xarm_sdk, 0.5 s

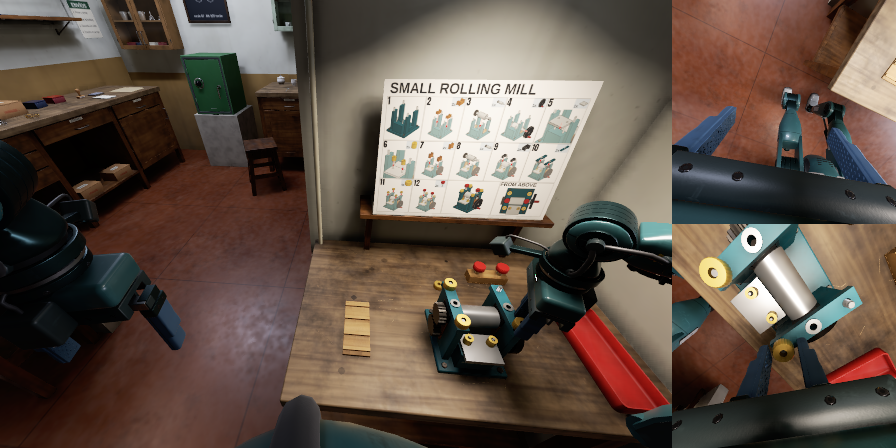R 315 -366 152, 0 0 -100, 81 -59 0, 32. L 290 221 270, -1 0 -100, 0 -100 0, 110. Base. Camera 115 -10 560, 78 -9 -61, -12 -99 0
right.set_servo_cartesian([315.1, -366.3, 151.8, -179.9, 0.2, 53.8])
right.set_gripper_position(244)
left.set_servo_cartesian([289.6, 221.0, 270.1, 179.8, 0.3, 0.0])
left.set_gripper_position(850)
base.move(0.0, 0.0, 0.0)

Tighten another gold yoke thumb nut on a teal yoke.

right.set_servo_cartesian([315.1, -366.5, 151.5, -180.0, -0.2, 119.2])
left.set_servo_cartesian([289.7, 221.0, 270.1, 179.8, 0.3, 0.0])
